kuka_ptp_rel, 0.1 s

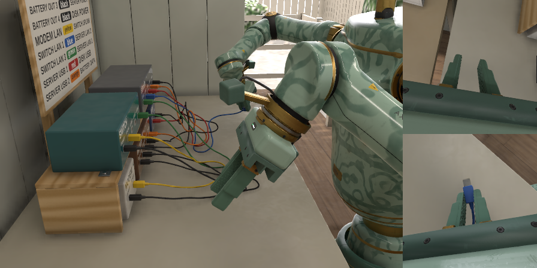R joints 115 64 -120 123 -145 137 -50, 355 -394 900, -31 -48 -82, -83 56 -1, 15. L joints 34 73 2 127 107 -112 71, 481 402 1042, 58 0 -81, 1 -100 0, 29. Torso joints 257. Base. Camera 507 859 1324, 0 -92 -39, -100 1 -2

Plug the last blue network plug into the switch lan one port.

R: PTP_REL {A1 0.39, A2 -4.21, A3 0.62, A4 0.36, A5 0.28, A6 -0.50, A7 -1.52}
R: GRIP(0.0)
L: PTP_REL {A1 0.09, A2 -0.03, A3 -0.11, A4 -0.05, A5 -0.03, A6 -0.01, A7 -0.02}
